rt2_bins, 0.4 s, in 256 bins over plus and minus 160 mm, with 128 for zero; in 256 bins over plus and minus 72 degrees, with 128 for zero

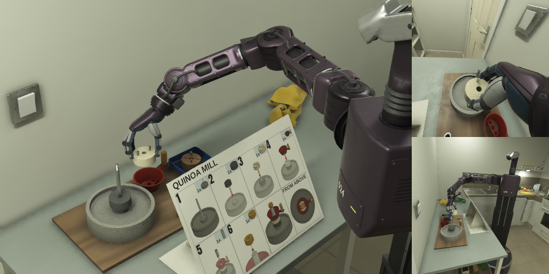R 466 -452 209, 3 41 -91, 100 -7 0, 50, tips 14 8 105, 18 71 105, 3 71 106, -11 66 102, -23 67 92. Base. Camera 577 884 1175, -16 -81 -57, -98 19 1

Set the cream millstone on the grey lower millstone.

0 173 137 142 128 128 127 143 128 128 128 128 128 128 128 128 128 128 128 128 128 128 128 128 128 128
